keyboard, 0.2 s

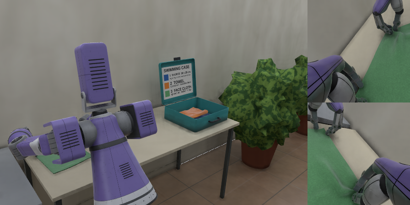R -537 904 1648, -3 100 1, -93 -3 35, 0, tips 17 42 123, 21 58 125, 3 56 125, -12 51 122. L -721 900 1516, 0 100 5, -1 5 -100, 23, tips 15 -28 124, 21 -65 125, 4 -66 126, -13 -66 122. Base. Camera 922, 1 33 94, 100 -3 0

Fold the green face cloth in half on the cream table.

R> x1 L> a10 f1 x1
